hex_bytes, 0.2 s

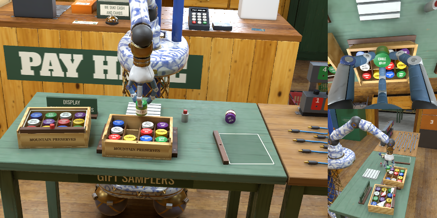R -54 625 1365, 1 100 6, 82 2 -58, 37, tips 0 -27 146, 23 13 146, -23 13 146. Base. Camera 760, 2 43 90, 100 -4 0

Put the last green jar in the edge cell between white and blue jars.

6CF7BB7F47EF81D79FD878007F3801800800800800800800800800800
